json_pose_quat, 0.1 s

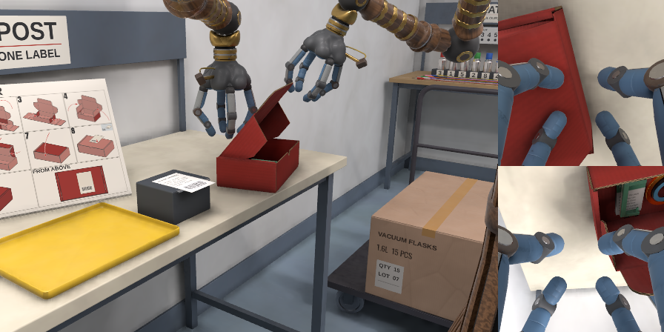R 523 -175 1065, 42 12 -90, 59 72 37, 56, tips 0 -38 179, 38 0 179, 0 38 179, -37 0 179. L 639 42 980, 0 -1 -100, 69 73 -1, 56, tips 0 38 179, 38 0 178, 0 -38 179, -38 0 179. Base. Camera -103 1083 1264, 52 -80 -29, -84 -54 0
{"right": {"position": [0.523, -0.175, 1.065], "rotation": [0.177, 0.350, 0.910, 0.135], "gripper": 0.056, "thumb": [0.000, -0.038, 0.179], "index": [0.038, 0.000, 0.179], "middle": [0.000, 0.038, 0.179], "ring": [-0.037, 0.000, 0.179]}, "left": {"position": [0.639, 0.042, 0.980], "rotation": [0.001, -0.369, -0.929, 0.003], "gripper": 0.056, "thumb": [0.000, 0.038, 0.179], "index": [0.038, 0.000, 0.178], "middle": [0.000, -0.038, 0.179], "ring": [-0.038, 0.000, 0.179]}, "base": [0.000, 0.000, 0.000]}

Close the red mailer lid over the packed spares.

{"right": {"position": [0.498, -0.177, 1.052], "rotation": [0.202, 0.356, 0.903, 0.131], "thumb": [0.000, -0.037, 0.179], "index": [0.038, 0.000, 0.178], "ring": [-0.038, 0.000, 0.178]}, "left": {"position": [0.640, 0.042, 0.979], "rotation": [0.000, -0.369, -0.929, 0.002], "gripper": 0.057, "thumb": [0.000, 0.038, 0.178], "middle": [0.001, -0.038, 0.178], "ring": [-0.039, 0.000, 0.179]}}
